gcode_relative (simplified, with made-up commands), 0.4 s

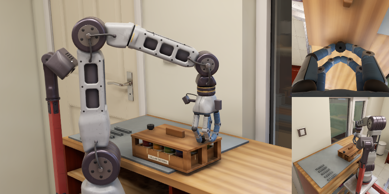R 611 -198 111, 0 0 -100, 96 30 0, 20, tips 19 -17 146, 18 19 146, -18 6 143, -18 -5 142. Base. Camera -418 -1314 601, 56 80 -22, 81 -59 -5

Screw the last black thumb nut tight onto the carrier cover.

G91 G1 X-15.1 Y3.3 Z-0.1 A0.0 B0.0 C-48.1 S5.3
M100 (index) 0.0 -0.1 -0.9
